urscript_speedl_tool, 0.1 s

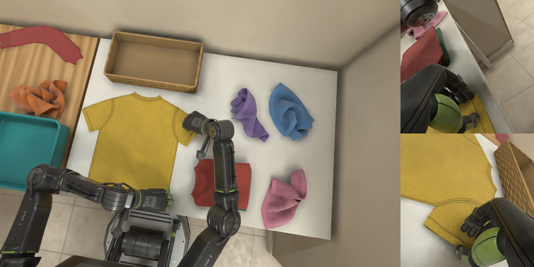R -32 882 183, -1 100 0, -86 -1 51, 21, tips 15 29 124, 21 65 125, 4 64 125, -12 64 122, -27 67 109. L -157 882 -99, 0 100 0, -99 0 16, 23, tips 15 -27 124, 21 -63 126, 4 -65 125, -12 -64 122, -28 -67 109. Base. Camera 897, 0 98 19, 100 0 0

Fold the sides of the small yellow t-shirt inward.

speedl(in_tool([-0.001, 0.009, 0.000, 0.00, 0.00, 0.00]), a=5) # right
rq_move(218) # right
set_thumb([0.000, 0.010, 0.000]) # right
set_index([0.000, -0.010, -0.001]) # right
set_middle([0.000, -0.010, 0.000]) # right
set_ring([0.000, -0.019, 0.001]) # right
set_little([-0.001, -0.017, 0.000]) # right
speedl(in_tool([0.000, 0.009, 0.000, 0.00, 0.00, 0.00]), a=5) # left
rq_move(217) # left
set_thumb([0.000, 0.000, 0.000]) # left
set_index([0.000, 0.009, 0.003]) # left
set_middle([0.000, 0.010, 0.000]) # left
set_ring([0.000, 0.014, 0.001]) # left
set_little([0.000, 0.025, 0.000]) # left
set_base([0.000, 0.000, 0.00])
